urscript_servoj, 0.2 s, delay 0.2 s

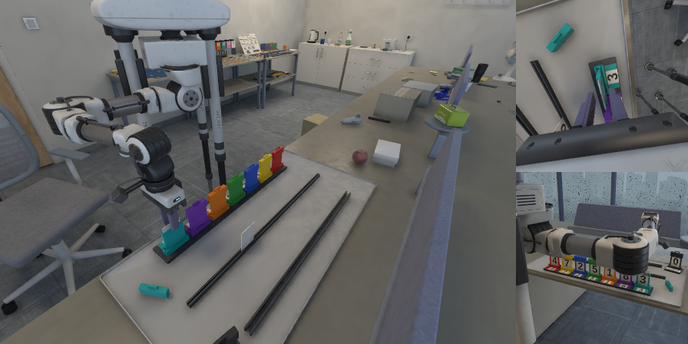R joints 78 91 -86 113 93 -94 -79, 663 -164 112, -1 0 -100, -91 -42 0, 26. Torso joints 574. Base. Camera 1147 -172 567, -73 39 -56, 46 89 2
servoj([1.3567, 1.5838, -1.4982, 1.9736, 1.6162, -1.6355, -1.3863])
rq_move(196)
set_torso([0.574])
set_base([0.000, 0.000, 0.0000])

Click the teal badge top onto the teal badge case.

servoj([1.2896, 1.6059, -1.4876, 1.7936, 1.6288, -1.6456, -1.1753])
set_torso([0.578])
